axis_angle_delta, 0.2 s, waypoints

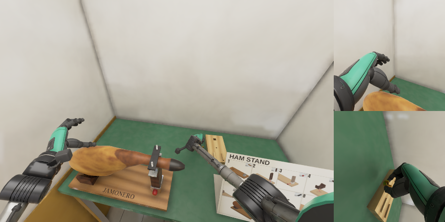R 561 -344 70, -8 -57 -82, 99 -14 -1, 5, tips 15 32 124, 16 59 125, 7 45 64, -10 42 57, -22 41 52. L 491 210 389, 71 -42 -57, -71 -41 -58, 93, tips 15 7 124, 21 -100 125, 4 -101 126, -12 -101 122, -27 -99 105. Base. Head -12 36. Camera 86 -19 744, 79 -17 -59, -21 -98 0

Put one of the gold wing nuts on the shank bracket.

right position: -1.1 1.1 4.6; rotation: -0.59 0.77 -0.24 0.2; gripper: 0.0; thumb: 0.1 1.4 -0.4; index: 0.2 -1.3 -0.5; middle: 0.0 0.1 0.0; ring: 0.0 0.0 -0.1; little: 0.0 0.1 -0.1
left position: 0.0 0.0 0.0; gripper: 9.3; thumb: 0.0 0.0 0.0; index: 0.0 0.0 0.0; middle: 0.0 0.0 0.0; ring: 0.0 0.0 0.0; little: -0.1 -0.1 -0.1
base: 0.0 0.0 0.0
head: 0.1 -0.1
